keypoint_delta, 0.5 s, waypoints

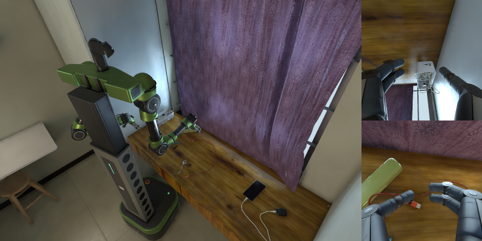R 28 1187 1275, 42 88 23, 75 -20 -63, 26, tips 0 -22 129, 12 21 131, -12 21 131. L -502 1138 1344, 31 89 35, -60 -11 79, 70, tips 0 44 144, 12 -43 145, -12 -43 145. Base. Camera 1279, -6 64 77, 100 9 0

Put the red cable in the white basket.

R568519483484507487430533464t500500500i500500499m500500499 L500501500496497505502500498t500499500i500500500m500501500 B500501501
